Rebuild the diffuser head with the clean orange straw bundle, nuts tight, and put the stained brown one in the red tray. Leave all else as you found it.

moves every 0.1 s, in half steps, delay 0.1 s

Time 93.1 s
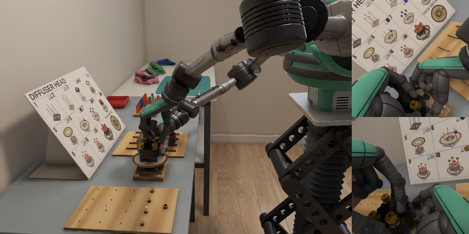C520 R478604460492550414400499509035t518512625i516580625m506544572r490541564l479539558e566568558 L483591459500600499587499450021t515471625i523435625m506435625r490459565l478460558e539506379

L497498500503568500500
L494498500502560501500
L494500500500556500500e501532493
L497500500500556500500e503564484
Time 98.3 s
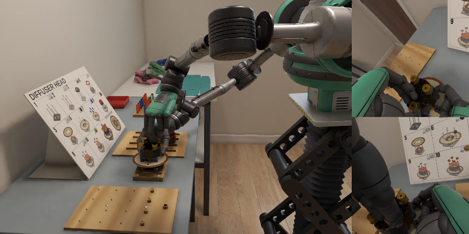C520 R478604460492549414400499509034t518512625i516579625m506544572r490541564l479539558e566568558 L483591460500600500559500581017t516469624i523438624m506437624r490458558l478459552e527514408

L500498500500614500500t500501500i500499501m500499501r500501503
L500500500501616498500i500498501m500499501r500501504l500500502e534482411
L498500499501616498500t500501500r500501505l501502504
L500500497501616498500e539486426
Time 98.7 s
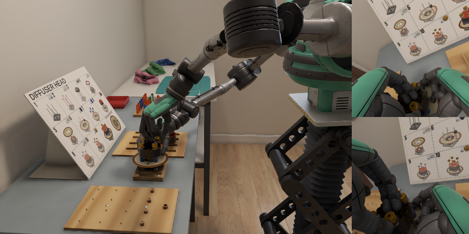C520 R478604460492550414400499509034t518512625i516579625m506544572r490541564l479539558e566568558 L482590460500600500600500501019t515470624i523436625m506436625r490460563l478459555e535508386

L500500497502604501500i501499500r500500502
L497498500503586500500r500500502l500500502
L497498500503572500500l500500502e510478488
L496498499503566500500r500500501
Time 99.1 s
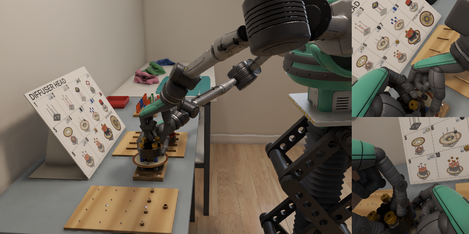C520 R478604460492550414400499509034t518512625i516579625m506544572r490541564l479539558e566568558 L483590460500600499579499439021t515471624i524436625m506436625r490460566l479461559e539505378

L493498499502562501500e501500498
L493498499502558501500e502538488
L496500499500556500500e503564484
L500504500500560500500e502580488
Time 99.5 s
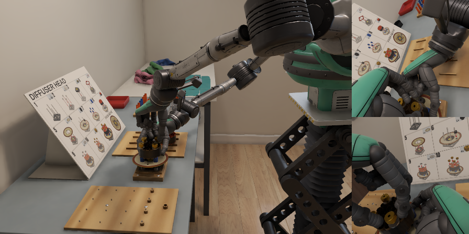C520 R478604460492550414400499509034t517512625i516579625m506544572r490541564l479539558e566567558 L482590460500600500552500414021t515471624i524435625m506436625r490460566l479461559e540506378

L500500500500574500500e496588505
L500502500500588500500
L500500500500600500500
L499500502500610500500i500501500m500501500
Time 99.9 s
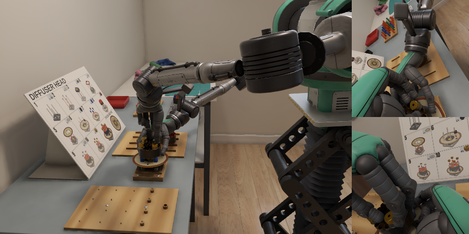C520 R478604460492550414400499509034t517512625i516579625m506544572r490541564l479539558e566568558 L483590460500600500499500400021t515471624i524435625m506436625r490460566l479461559e539523378

L499500502500614500500t500496500i500504500m500505500
L500500503500614500500
L500498500500584500500i500505500m500505500
L500500500497540500500t500496500i500504500
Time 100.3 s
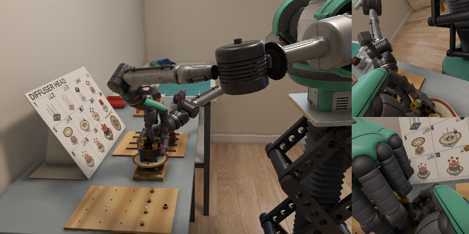C520 R478604460492549413400499509034t518512625i516579625m506544572r490541564l479539558e566568558 L483590460500600501426501433014t515469624i524439625m506440625r490460566l479461559e530528401

L498500499t500497499i499501499m500501499
L498500499499502502500t500493498i499502499m500502498r500500498l500500498
Lt501488496i499503498m500504497r500500497
Lt501488496i499504499m500505498l501500497
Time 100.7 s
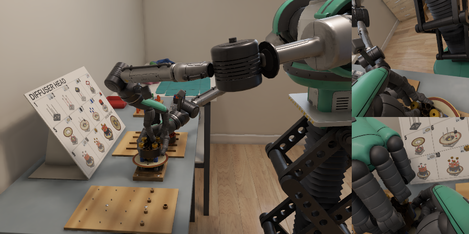C520 R478604460492550414400499509034t517512625i516579625m506544572r490541564l479539558e566568558 L483590460500600501422500437010t515467624i523441625m506442624r490460565l479461559e529528403

L500500500500498500500t501488497i499505499r500500497
L500500500500464500500t501489497r500500497l501499498e509492461
L500500500500416500500t501488497m500504499l500500498
L500500497500384500500i499506498m500505499r500500497l500500498
L500500497500376500500t502488496i499507498l500500498e546480390
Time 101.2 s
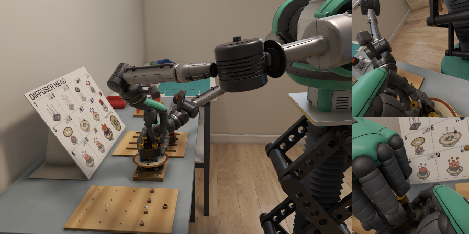C520 R478604460492549413400499509035t517512625i516579625m506544572r490541564l479539558e566567558 L483590460500600499442499418008t515465624i523442625m506443624r490460561l479460555e531527395

L500500500503388500500r500500497l500499498
L500500500503406500500e532460441
L500500500502416501500r500499498l500499498
L500500500500422500500
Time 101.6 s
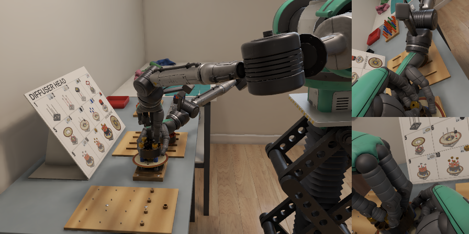C520 R478604460492550414400499509034t518512625i516579625m506544572r490541564l479539558e566568558 L483590459500600500518500402007t515466624i524443625m506444625r490460558l479460553e540522377

L500500500500428500500
L500502500500432500500r499499499l500499499e500462500
L500502500500432500500
L500502500498424499500
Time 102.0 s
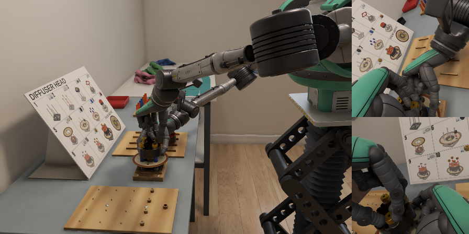C520 R478604460492550414400499509034t517512625i516579625m506544572r490541564l479539558e566568558 L483590459500600500569500428007t514465624i524443625m506443625r490459557l478459551e541513374

L500500500498414499500r500498499
L499500502497406500500e476514535
L499502502497392500500
L499502502497380500500e454514582
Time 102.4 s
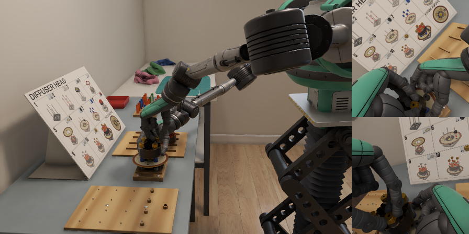C520 R478604460492550414400499509034t517512625i516579625m506544572r490541564l479539558e566568558 L483590459501600501598499482007t514465624i524442625m506443625r490457556l478458551e537516381

L499502502497374500500
L497500503497374500500e458524609
L499500502497374500500
L499500502496374499500t504488496m499506497e478534604
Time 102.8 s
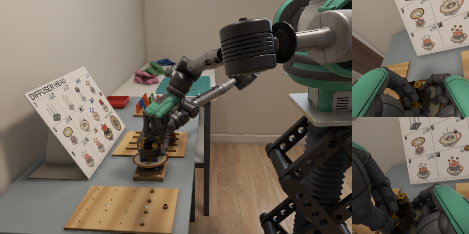C520 R478604460492550414400499509034t518512625i516579625m506544572r490541564l479539558e566568558 L483590460500600502577499564007t514465624i524443625m506443625r490457556l478458551e529521400

L499502502497374497500e485522602
L499502502497374497500e490500599
L500500500498374499500e496498586
L500500500498386499500e500502571
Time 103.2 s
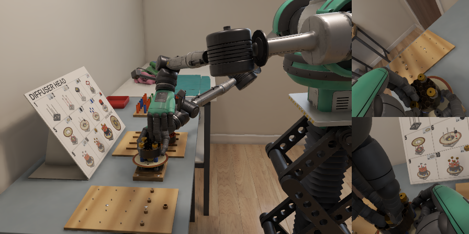C520 R478604460492550414400499509034t517512625i516579625m506544572r490541564l479539558e566568558 L483590460499600501498499600007t516465624i524442625m505444624r490457556l478458551e527523418

L500500500498424499500
L502502504500464497500t501488497i498508497m501503499e501484530
L505504504500482497500e502444535
L498500499500482500500t500490497e505422544
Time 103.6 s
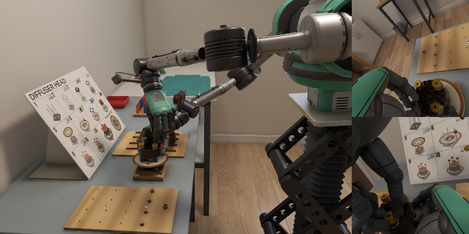C520 R478604460492550414400499509034t517512625i516579625m506544572r490541564l479539558e566568558 L483591460500600500453500588007t517465624i524441625m506445624r490457556l478458551e527518427

L495496496502480501500m500502499e505440541
L495498496500480500500t500492497i499507497m500501499e510468529
L498500496500480500500t500491497m500502499e507480529
L498500499500480500500e509484526
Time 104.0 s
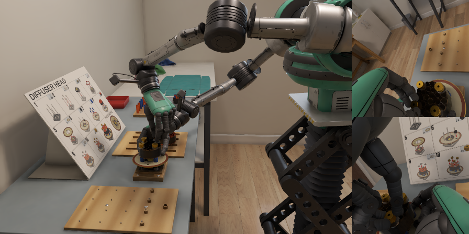C520 R478604460492549413400499509034t518512625i516579625m506544572r490541564l479539558e566568558 L483590460500600500443500582007t516465624i524442625m506444624r490457556l478458551e528510433

L498498499500482500500t501489497e508488525
L497498497501486498500t502488497i498507498m499504499e504496519
L496498499501490498500
Lt502488496m500504498
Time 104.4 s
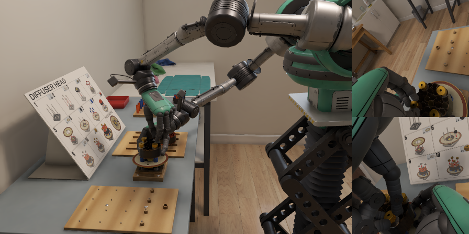C520 R478604460492550414400499509034t518512625i516579625m506544572r490541564l479539558e566568558 L483590460500600500432500573007t515465624i524442625m506444625r490457556l478458551e529508438

Li499509497
Lt502491497i499508497
Lt502490497
Li498508497
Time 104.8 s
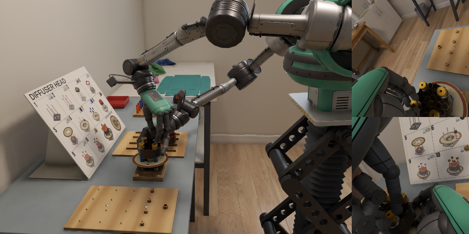C520 R478604460492550414400499509034t518512625i516579625m506544572r490541564l479539558e566568558 L483590460500600500431500572007t516465624i524442625m506444624r490457556l478458551e529509438

hold
hold
hold
L497498497
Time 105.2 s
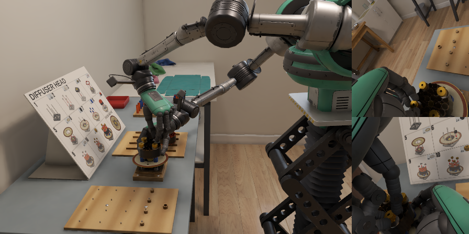C520 R478604460492550414400499509034t518512625i516579625m506544572r490541564l479539558e566568558 L483590460500600500431500572007t516465624i524442625m506444624r490457556l478458551e529509438

L497496497
L498494499
hold
L500498500
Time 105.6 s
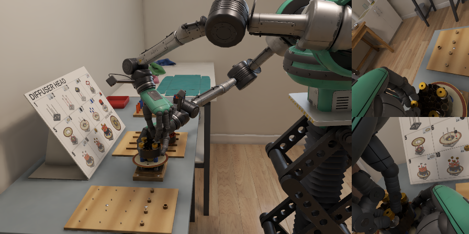C520 R478604460492550414400499509034t517512625i516579625m506544572r490541564l479539558e566567558 L483589460500600500431500572007t516465624i524442625m506444624r490457556l478458551e529508438

hold
hold
L500494500
L500486500
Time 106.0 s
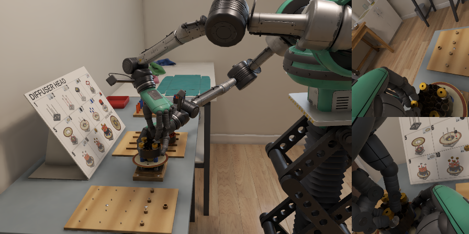C520 R478604460492550414400499509034t517512625i516579625m506544572r490541564l479539558e566568558 L483589460500600500431500572007t516465624i524442625m506445624r490457556l478458551e529508438

L498482499
L498484499
Lt501488496m500503499e502492504
hold
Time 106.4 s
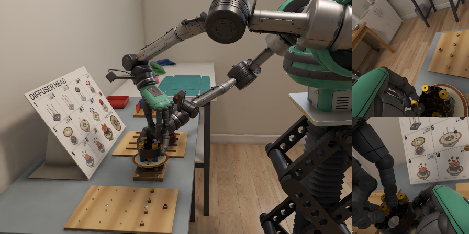C520 R478604460492550414400499509034t517512625i516579625m506544572r490541564l479539558e566567558 L483586460500600500431500572007t516465624i524442625m506445624r490457556l478458551e529505438

hold
L500500500
L501498496500504500500
L502492473498524499500e497474469
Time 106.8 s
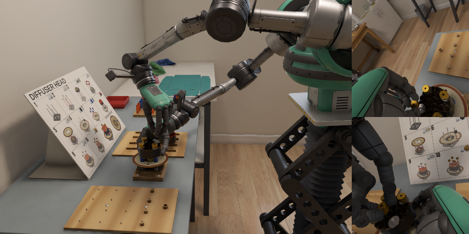C520 R478604460492550414400499509034t517512625i516579625m506544572r490541564l479539558e566567558 L483586460500600500431500573007t516465624i524442625m507444624r490457556l478458551e530505438

L502488444498552499500e494456432
L505492413498584499500i498509497e496446387
L508496394500604500500e504454349
L510500386501614498500e518476324
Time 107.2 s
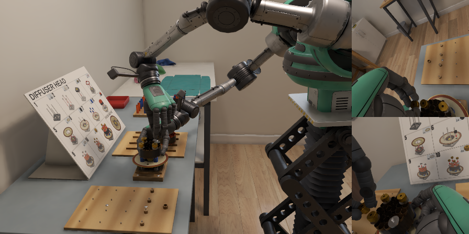C520 R478604460492549413400499509034t518512625i516579625m506544572r490541564l479539558e566568558 L484584447500600499469501595007t516465624i524442625m507444624r490457556l478458551e529495416

L510504386501616498500e537508307
L507502386500618500500e563522307
L509502384499616502500
L510502383500616500500
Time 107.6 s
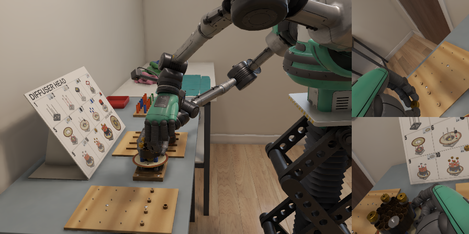C520 R478604460492549414400499509034t518512625i516579625m506544572r490541564l479539558e566568558 L485584426500600501540499592007t516465624i524442625m507444624r490457556l478458551e537496387

L512504387500614500500
L512514403500602500500t500489497i498509496
L508524416500588500500
L505538426500574500500e608578447
